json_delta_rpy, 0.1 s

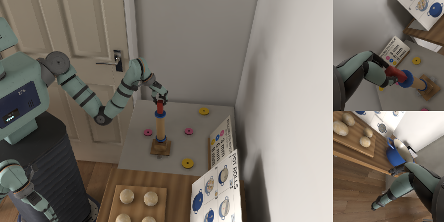R 426 -190 242, 0 0 -100, 100 0 0, 81, tips 13 -10 103, 18 89 104, 3 90 105. L 449 452 319, -1 0 -100, -91 -43 0, 11, tips 14 -23 104, 14 -55 105, 5 -38 53. Base. Camera 1090 -381 1262, -43 59 -69, 81 59 0

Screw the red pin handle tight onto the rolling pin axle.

{"left": {"rotation": {"roll": 0.0, "pitch": -0.1, "yaw": -7.1}, "grip": 0.00}}
